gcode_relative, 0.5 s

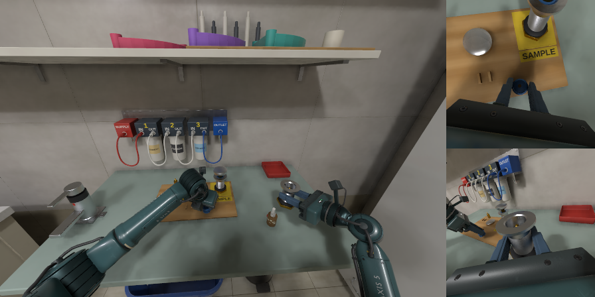R 495 -282 140, 85 49 -19, 49 -87 -1, 40. L 556 8 50, 40 -15 -91, -42 -91 -3, 32. Base. Camera 121 -11 521, 89 -10 -45, -11 -99 0

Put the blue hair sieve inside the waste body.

T1 G91 G1 X-12.3 Y115.7 Z-28.7 A0.3 B0.2 C0.3 S30.0
T2 G91 G1 X-0.9 Y-0.1 Z11.5 A0.0 B0.0 C0.0 S29.7
